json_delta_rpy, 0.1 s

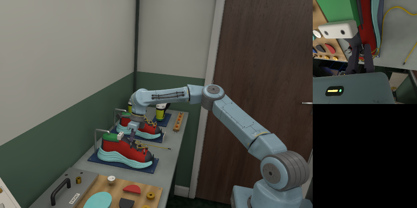R 657 -187 117, 12 21 -97, 9 -97 -20, 14. Camera 367 722 630, 19 -92 -33, -97 -22 7

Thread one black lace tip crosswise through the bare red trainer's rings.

{"arm": {"position": {"x": 0.0, "y": 0.1, "z": 0.0}, "grip": 0.00}}
